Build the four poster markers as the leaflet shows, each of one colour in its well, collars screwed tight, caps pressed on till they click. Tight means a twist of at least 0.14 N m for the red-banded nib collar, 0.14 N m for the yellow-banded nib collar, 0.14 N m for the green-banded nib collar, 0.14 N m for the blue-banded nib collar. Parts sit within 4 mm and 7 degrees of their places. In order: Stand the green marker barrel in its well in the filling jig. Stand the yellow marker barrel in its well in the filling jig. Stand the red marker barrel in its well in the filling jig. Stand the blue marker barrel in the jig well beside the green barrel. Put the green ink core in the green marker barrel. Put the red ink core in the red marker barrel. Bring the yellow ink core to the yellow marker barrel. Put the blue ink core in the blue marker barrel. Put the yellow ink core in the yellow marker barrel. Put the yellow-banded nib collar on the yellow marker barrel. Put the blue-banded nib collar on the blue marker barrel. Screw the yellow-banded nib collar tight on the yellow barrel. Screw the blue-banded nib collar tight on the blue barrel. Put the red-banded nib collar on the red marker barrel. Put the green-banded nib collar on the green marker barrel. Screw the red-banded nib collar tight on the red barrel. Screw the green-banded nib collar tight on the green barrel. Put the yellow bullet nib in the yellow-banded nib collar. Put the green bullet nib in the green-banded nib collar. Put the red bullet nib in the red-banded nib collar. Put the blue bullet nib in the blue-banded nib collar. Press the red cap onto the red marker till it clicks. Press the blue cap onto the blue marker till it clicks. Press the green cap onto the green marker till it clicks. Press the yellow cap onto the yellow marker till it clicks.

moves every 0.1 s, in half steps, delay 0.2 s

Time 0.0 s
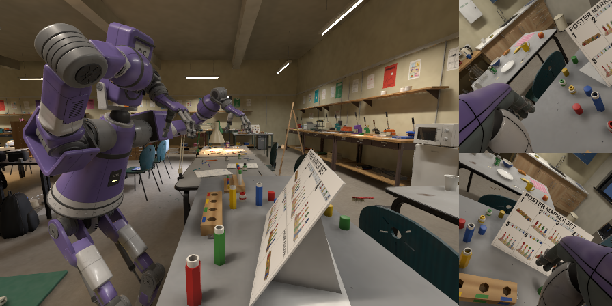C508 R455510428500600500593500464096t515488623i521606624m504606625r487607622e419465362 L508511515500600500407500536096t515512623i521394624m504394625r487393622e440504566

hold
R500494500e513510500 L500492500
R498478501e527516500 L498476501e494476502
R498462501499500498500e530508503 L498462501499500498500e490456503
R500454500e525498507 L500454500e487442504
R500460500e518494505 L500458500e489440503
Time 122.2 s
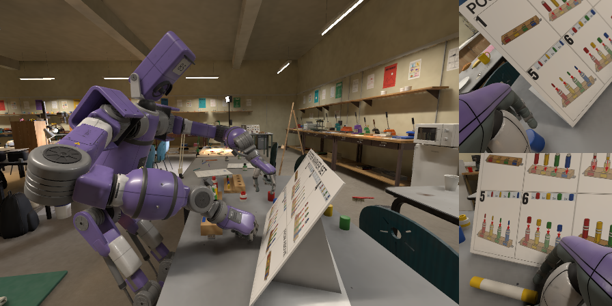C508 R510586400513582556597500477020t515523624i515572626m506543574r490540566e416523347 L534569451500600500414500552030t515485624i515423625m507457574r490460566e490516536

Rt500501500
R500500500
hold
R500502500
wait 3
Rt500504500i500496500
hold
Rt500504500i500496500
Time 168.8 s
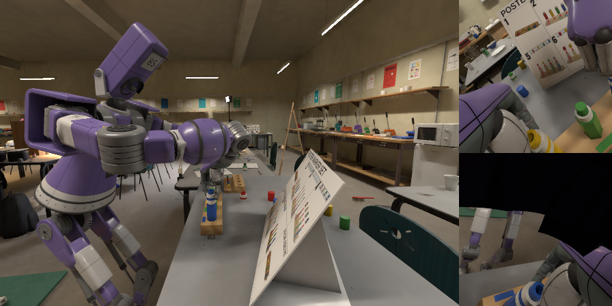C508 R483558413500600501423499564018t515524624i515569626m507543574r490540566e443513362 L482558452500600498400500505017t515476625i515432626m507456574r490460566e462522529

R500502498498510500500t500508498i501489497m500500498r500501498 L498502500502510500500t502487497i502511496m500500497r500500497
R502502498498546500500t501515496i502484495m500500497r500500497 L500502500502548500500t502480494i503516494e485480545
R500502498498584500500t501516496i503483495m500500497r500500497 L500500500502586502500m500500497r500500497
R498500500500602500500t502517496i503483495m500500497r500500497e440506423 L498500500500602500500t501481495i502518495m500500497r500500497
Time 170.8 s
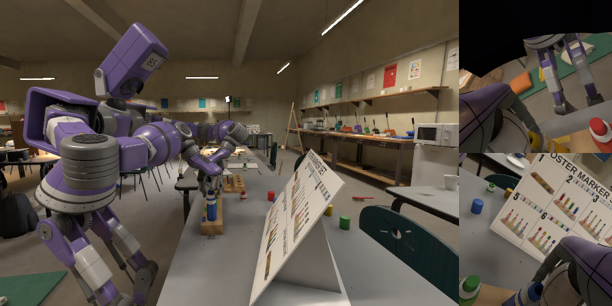C508 R483559412499600501593501463015t515526624i516566625m507545563r490542556e433518351 L482559453500600499597500525014t517475624i515435626m507455563r490458556e469512517

Lt497482495m500500499r500499499
L502500498500502500500
hold
hold
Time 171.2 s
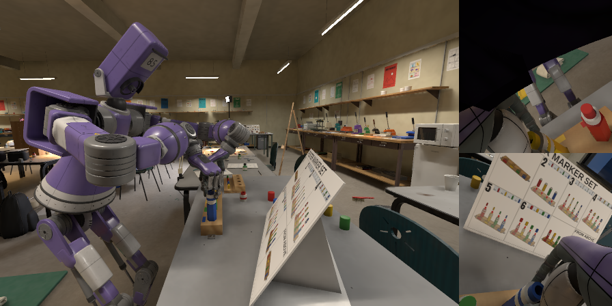C508 R483559413500600500583500445015t515526624i516566625m507545563r490542556e437518355 L482559452500600500600500505014t517474624i515435626m507455563r490457556e470512511

L500500500500500500500
hold
hold
hold
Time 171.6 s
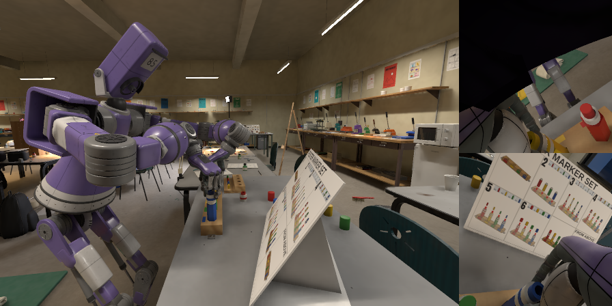C508 R483559413500600500583500445015t515526624i516566625m507545563r490542556e437518355 L482559453500600500600500504014t516474624i515435626m507455562r490457555e470512511

L500500500
Rt504517495i501484495r500501500
hold
hold
Rt502513497i502488497 L502500498t500486497i502514496
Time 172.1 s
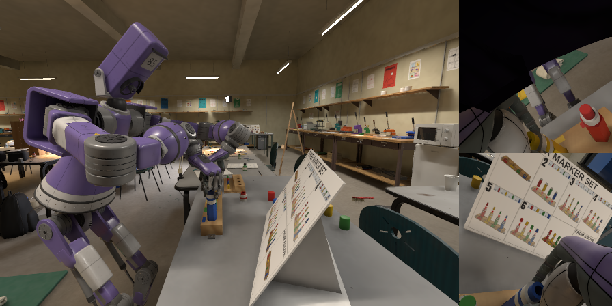C508 R483559413500600500583500445015t515526624i516566625m507545563r490543556e437518355 L482559453499600500600501504014t515474624i515435626m507455562r490457555e470512512

R500500500500492500500t500504499i501496499e499482492 L501500496500492498500t500495499i501505499
R500500500500456500500t499499500i500501500e478468463 L501500496500456498500t500501500i500499500
R500500500500420500500t499499500i500501500 L502500498500418500500t500501500i500499500
R500500500500402500500t500498500i500501500 L502500500500400500500t500502500i500499500
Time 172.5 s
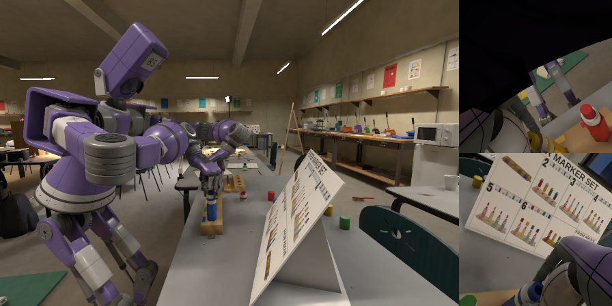C508 R483559413500600500585500447016t517525624i515567625m507545563r490543556e437516355 L482559453500600500600500507015t515475624i516434626m507455562r490457555e470512512

R500500500502394502500t500498500i500501500 L502500500498394500500t500503500i500499500e465504593
R500500500502396502500t500496500i500505500m500500502r500499501 L500500502498396500500t500506500i500494500m500501502r500501502
R500498498502398500500t499497500m500499506r500498505 L500500502498398500500i499494499m500501506r500501505
R500498500504402499500r500499505 L500500500498400500500t500502500r500501505
